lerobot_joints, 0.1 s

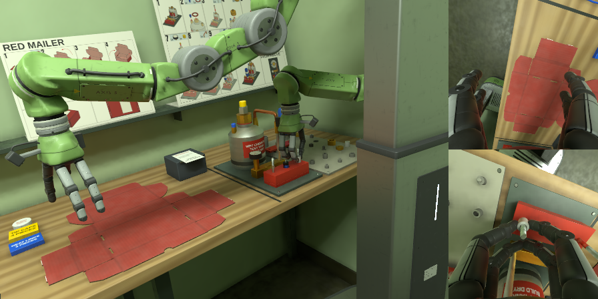R joints -60 -11 23 90 134 129 73, 253 102 60, 0 0 -100, -51 86 0, 11, tips 19 -13 146, 18 14 146, -18 5 143, -18 -6 143. L joints 91 34 25 43 135 127 -112, 73 764 179, 0 0 -100, 92 40 0, 126, tips 18 74 147, 18 -74 147, -18 -74 147, -18 74 147. Torso joints 823. Base. Camera -633 701 458, 88 -35 -31, -41 -91 -12
{"right_j1.pos": -59.9, "right_j2.pos": -11.2, "right_j3.pos": 23.5, "right_j4.pos": 90.3, "right_j5.pos": 133.9, "right_j6.pos": 128.9, "right_j7.pos": 72.9, "right_grip.pos": 9, "right_thumb_x.pos": 18.6, "right_thumb_y.pos": -13.1, "right_thumb_z.pos": 146.3, "right_index_x.pos": 18.4, "right_index_y.pos": 13.8, "right_index_z.pos": 146.5, "right_middle_x.pos": -18.4, "right_middle_y.pos": 5.1, "right_middle_z.pos": 143.1, "right_ring_x.pos": -18.4, "right_ring_y.pos": -6.2, "right_ring_z.pos": 143.0, "left_j1.pos": 90.8, "left_j2.pos": 34.4, "left_j3.pos": 24.6, "left_j4.pos": 42.6, "left_j5.pos": 135.0, "left_j6.pos": 126.9, "left_j7.pos": -112.5, "left_grip.pos": 100, "left_thumb_x.pos": 18.4, "left_thumb_y.pos": 74.0, "left_thumb_z.pos": 146.6, "left_index_x.pos": 18.4, "left_index_y.pos": -74.1, "left_index_z.pos": 146.5, "left_middle_x.pos": -18.4, "left_middle_y.pos": -74.1, "left_middle_z.pos": 146.5, "left_ring_x.pos": -18.4, "left_ring_y.pos": 74.1, "left_ring_z.pos": 146.5, "t1.pos": 822.9, "forward.pos": 0.0, "left.pos": 0.0, "turn_left.pos": 0.0}

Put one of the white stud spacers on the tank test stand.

{"right_j1.pos": -59.9, "right_j2.pos": -11.2, "right_j3.pos": 23.3, "right_j4.pos": 90.4, "right_j5.pos": 134.2, "right_j6.pos": 128.4, "right_j7.pos": 73.3, "right_grip.pos": 0, "right_thumb_x.pos": 18.6, "right_thumb_y.pos": -6.1, "right_thumb_z.pos": 144.3, "right_index_x.pos": 18.4, "right_index_y.pos": 2.8, "right_index_z.pos": 142.4, "right_middle_x.pos": -18.4, "right_middle_y.pos": 0.2, "right_middle_z.pos": 141.1, "right_ring_x.pos": -18.4, "right_ring_y.pos": -1.2, "right_ring_z.pos": 141.0, "left_j1.pos": 90.8, "left_j2.pos": 34.4, "left_j3.pos": 24.6, "left_j4.pos": 42.6, "left_j5.pos": 135.0, "left_j6.pos": 126.9, "left_j7.pos": -112.4, "left_grip.pos": 100, "left_thumb_x.pos": 18.4, "left_thumb_y.pos": 74.0, "left_thumb_z.pos": 146.6, "left_index_x.pos": 18.4, "left_index_y.pos": -74.1, "left_index_z.pos": 146.5, "left_middle_x.pos": -18.4, "left_middle_y.pos": -74.1, "left_middle_z.pos": 146.5, "left_ring_x.pos": -18.4, "left_ring_y.pos": 74.1, "left_ring_z.pos": 146.5, "t1.pos": 822.9, "forward.pos": 0.0, "left.pos": 0.0, "turn_left.pos": 0.0}
